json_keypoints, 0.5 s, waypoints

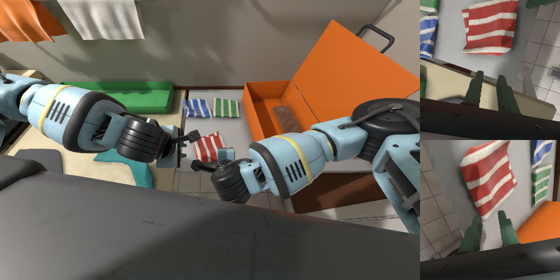R 403 -2 844, 66 8 -75, 74 14 66, 27. L 389 139 888, 41 -13 -90, -91 -16 -39, 23. Base. Head 9 57. Camera 179 11 1307, 53 9 -84, 16 -99 0
{"right": {"points": [324.6, -12.1, 934.0, 385.8, -5.3, 828.3, 420.7, 1.3, 859.5]}, "left": {"points": [339.0, 153.9, 996.7, 369.0, 135.3, 880.0, 408.0, 142.3, 896.9]}, "base": [0.0, 0.0, 0.000], "head": [0.160, 0.999]}

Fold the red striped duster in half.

{"right": {"points": [336.5, -4.6, 940.2, 384.5, 1.1, 827.4, 425.6, 9.6, 856.9]}, "left": {"points": [339.3, 153.4, 996.5, 369.4, 135.0, 879.8, 408.4, 142.0, 896.7]}, "head": [0.160, 0.998]}
